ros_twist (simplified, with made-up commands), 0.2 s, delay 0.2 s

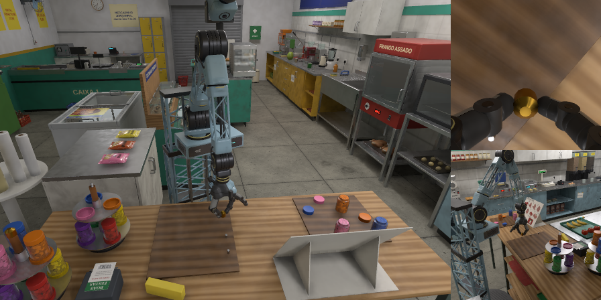R 491 -70 75, 0 0 -100, -19 98 0, 22, tips 0 -24 175, 30 119 162, 0 21 177, -30 118 162. Base. Camera 1375 -521 899, -79 42 -45, 47 88 0

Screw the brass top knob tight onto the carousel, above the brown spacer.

twist: {linear: {x: -0.071, y: -0.231, z: 0.121}, angular: {x: 0.02, y: 0.02, z: 0.14}}
gripper: {position: 0.007}
thumb: {thumb_x: 0.000, thumb_y: 0.000, thumb_z: 0.000}
index: {index_x: 0.000, index_y: -0.026, index_z: 0.015}
middle: {middle_x: 0.000, middle_y: 0.000, middle_z: 0.000}
ring: {ring_x: 0.000, ring_y: -0.023, ring_z: 0.012}
cmd_vel: {linear: {x: 0.000, y: 0.000}, angular: {z: 0.00}}
